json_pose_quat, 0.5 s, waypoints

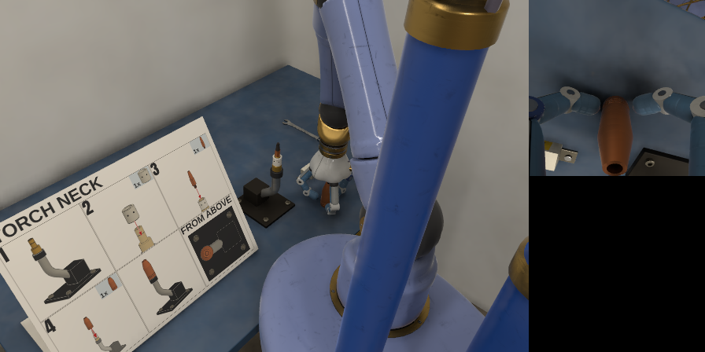R 379 -117 858, -1 -1 -100, -18 98 0, 37, tips 0 -27 132, 23 13 132, -23 13 132. Base. Camera -265 391 1619, 67 -36 -65, -46 -89 2
{"arm": {"position": [0.379, -0.117, 0.858], "rotation": [0.004, 0.090, -0.996, 0.002], "gripper": 0.037, "thumb": [0.000, -0.027, 0.132], "index": [0.023, 0.013, 0.132], "middle": [-0.023, 0.013, 0.132]}, "base": [0.000, 0.000, 0.000]}

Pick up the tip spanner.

{"arm": {"position": [0.388, -0.120, 0.933], "middle": [-0.023, 0.012, 0.132]}}
